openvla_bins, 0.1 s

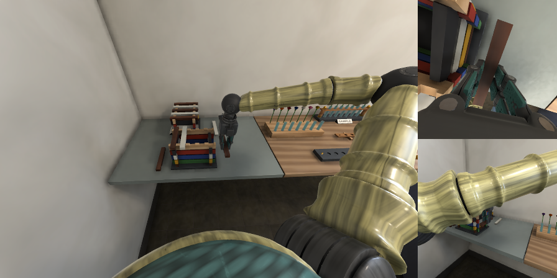R 86 27 736, -4 75 66, 99 -3 10, 24. Base. Head -26 41. Camera 624, 0 -75 -66

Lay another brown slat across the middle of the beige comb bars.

123 115 117 128 128 128 36 128 128 128 128 128
